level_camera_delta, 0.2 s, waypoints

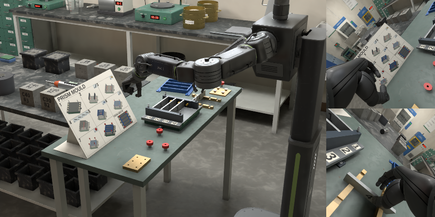R 192 946 2346, 0 100 -1, -88 0 48, 23, tips 12 22 104, 20 57 106, 5 57 105, -8 34 55, -18 33 50. L -129 735 1762, 0 100 1, 72 0 -69, 11, tips 14 -23 91, 14 -56 92, 6 -37 62, -8 -34 56, -18 -33 50. Base. Camera 1815, 0 41 91, 100 1 0

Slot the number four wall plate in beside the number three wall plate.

R500520500501500499493t500504500i500495500m500496500r500500500l500500500 L500500500500500500501t500500500i500500500m500500500r500500500l500500500 B500500500
